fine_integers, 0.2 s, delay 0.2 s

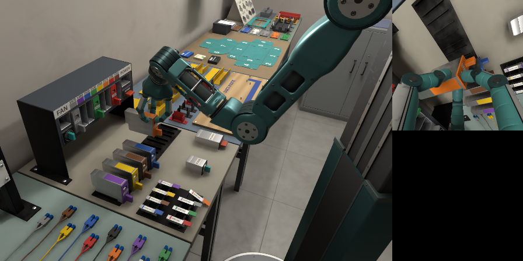R 462 -253 160, 16 -7 -98, -9 99 -9, 21, tips 0 -20 152, 13 7 150, -18 10 152. Base. Camera 395 551 684, -8 -81 -58, -100 4 7
46200,-25266,16020,-1397,29818,-1199,2063,0,-2047,15179,1288,744,15048,-1775,1025,15152,0,0,0

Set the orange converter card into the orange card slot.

50710,-28043,20728,-1427,29543,-1483,563,0,396,13833,-1294,-796,13154,1221,-773,12955,-4,0,-5
